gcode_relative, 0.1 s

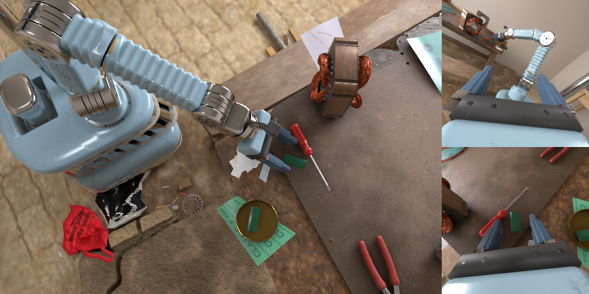R 396 -639 718, 50 -55 -67, -74 -67 0, 59. L 335 106 868, -18 -98 -7, -90 14 41, 94. Camera 176 -809 1465, 12 33 -94, 86 -50 -6

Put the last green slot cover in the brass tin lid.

T1 G91 G1 X0.1 Y0.4 Z-1.3
